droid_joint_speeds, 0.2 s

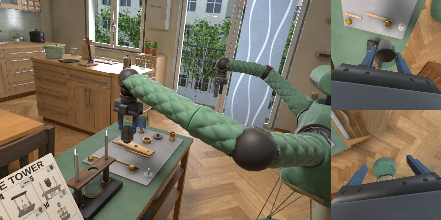R joints 115 49 -94 115 -69 97 -114, 658 -185 261, 0 0 -100, 0 -100 0, 110. L joints 129 66 -120 82 104 -98 111, 774 644 250, 0 0 -100, -99 -13 0, 54. Torso joints 451. Base. Camera 244 1307 660, 45 -82 -35, -86 -51 10

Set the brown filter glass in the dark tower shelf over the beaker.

[0.00, 0.00, 0.00, 0.00, 0.00, 0.00, 0.00, 0.00, 0.05, 0.20, 0.07, -0.19, -0.16, -0.18, -0.35, 0.62, -0.001, 0.000, 0.000, 0.00]
